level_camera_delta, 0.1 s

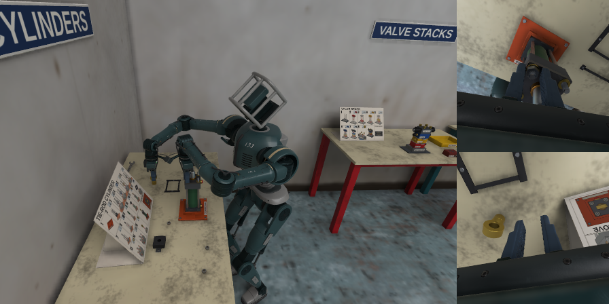R -382 857 1213, 0 100 0, 11 0 -99, 25. L -170 741 1048, 1 100 0, -34 0 94, 24. Base. Camera 967, 2 48 88, 100 -5 0

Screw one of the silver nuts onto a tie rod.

R500500500 L500500499500442500500 B500500500
